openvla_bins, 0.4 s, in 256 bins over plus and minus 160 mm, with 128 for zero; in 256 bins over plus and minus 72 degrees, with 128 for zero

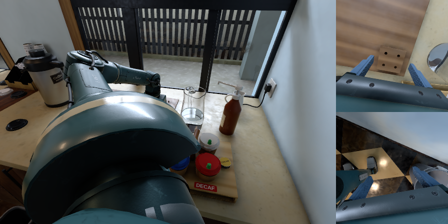R 181 988 228, 1 81 58, 36 54 -76, 110. L -63 15 814, 4 75 66, 96 16 -24, 96. Base. Head 70 36. Camera 1418, 0 -80 -59

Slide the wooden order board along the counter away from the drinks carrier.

128 128 128 128 128 128 255 126 133 130 128 128 128 222 128 128 128 128 128
